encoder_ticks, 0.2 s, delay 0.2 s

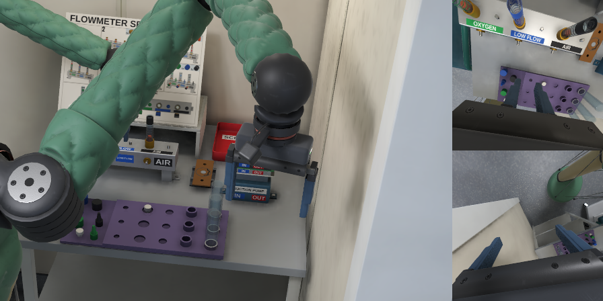R joints 121 14 52 129 49 91 26, 80 -649 565, 0 0 -100, 0 100 0, 110. L joints 108 13 -116 101 104 -66 93, 703 -125 200, 1 0 -100, 20 -98 0, 29. Torso joints 759. Base. Camera -872 -811 1272, 82 20 -54, 28 -96 7
3425,2205,2643,3521,2606,3083,2346,110,3275,2192,732,3194,3227,1299,3108,29,759,0,0,2048

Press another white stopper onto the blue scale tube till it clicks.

3425,2205,2642,3522,2606,3083,2345,110,3218,2108,711,3161,3180,1339,3175,29,760,0,0,2048
